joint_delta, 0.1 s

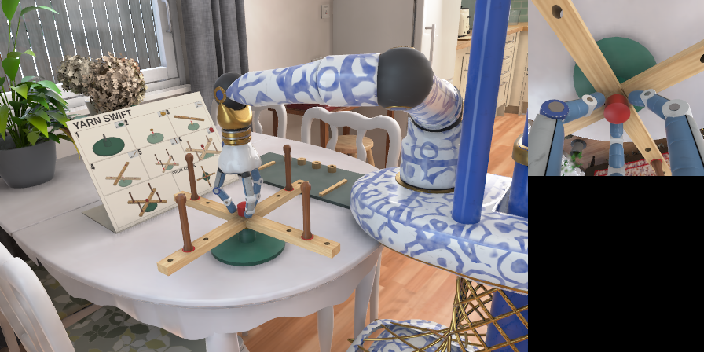R joints 76 -69 93 105 70 83 151, 340 353 97, -1 0 -100, -87 -50 1, 35, tips 0 -24 146, 23 13 147, -21 13 146. Torso joints 461. Base. Camera -236 958 499, 60 -71 -37, -78 -63 -6

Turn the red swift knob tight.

R502530525498473471267503t500499500i500500500m499501500 B500500500
